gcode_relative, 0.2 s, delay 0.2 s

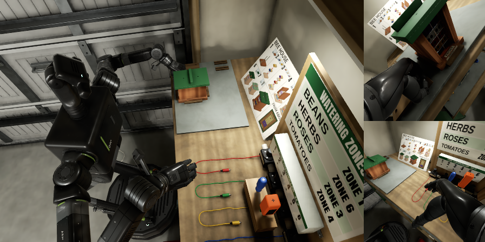R 366 -165 258, -19 46 -87, 92 39 0, 96, tips 15 -12 123, 21 106 124, 4 106 125, -13 107 122, -28 104 102. L 316 496 16, 12 -4 -99, -95 29 -12, 0, tips 17 -35 106, 19 -55 108, 6 -43 71, -10 -40 63, -22 -39 57. Base. Camera 486 -492 1015, -12 57 -81, 99 7 -9

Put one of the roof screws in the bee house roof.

T1 G91 G1 X-0.4 Y-0.3 Z0.1
T2 G91 G1 X0.0 Y0.0 Z7.9
